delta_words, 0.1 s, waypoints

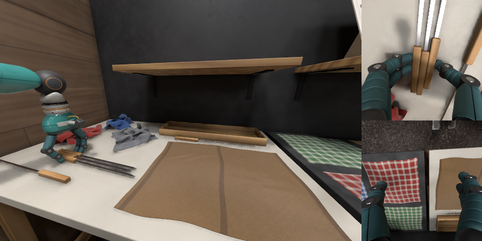R 349 44 78, 0 100 0, -97 0 24, 126, tips 0 -75 146, 12 74 147, -12 74 147. L -385 232 371, 0 100 1, -23 1 -97, 37, tips 0 31 145, 12 -23 146, -12 -24 146. Base. Head 13 17. Camera 248, 0 29 96, 100 0 0

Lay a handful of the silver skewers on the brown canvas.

R right 0 tipaway 0 L right 3 up 21 near 1 tipaway 0 close 15t500485496i500511497m500510497 B500500500
